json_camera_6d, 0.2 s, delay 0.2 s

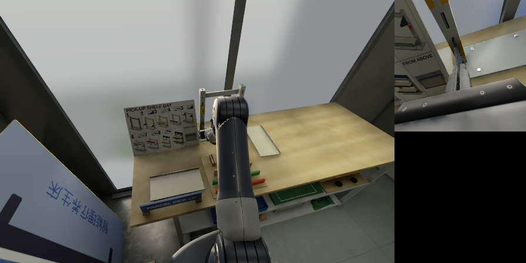R 49 1 1022, -19 -11 98, 97 -16 17, 3. Base. Camera 783, 0 -74 -67
{"arm": {"position": [0.049, 0.001, 1.022], "rotation": [-0.136, -0.982, -0.133, 0.973, -0.158, 0.170], "gripper": 0.003}, "base": [0.000, 0.000, 0.000]}

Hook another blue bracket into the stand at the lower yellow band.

{"arm": {"position": [0.049, 0.009, 1.029], "rotation": [-0.135, -0.982, -0.135, 0.973, -0.158, 0.170], "gripper": 0.000}, "base": [0.000, 0.000, 0.000]}
